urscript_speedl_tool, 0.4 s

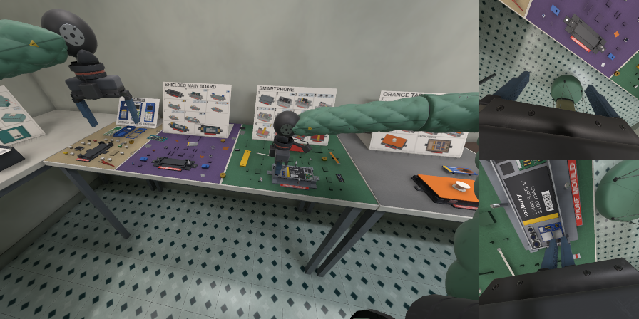R 160 446 498, 0 100 0, -18 0 -98, 8. L -385 209 464, 0 100 0, 98 0 17, 110. Base. Camera 488, 0 62 79, 100 0 0

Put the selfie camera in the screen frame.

speedl(in_tool([0.004, 0.002, 0.001, 0.00, 0.00, 0.00]), a=5) # right
rq_move(237) # right
speedl(in_tool([0.000, 0.000, 0.000, 0.00, 0.00, 0.00]), a=5) # left
rq_move(0) # left
set_base([0.000, 0.000, 0.000])
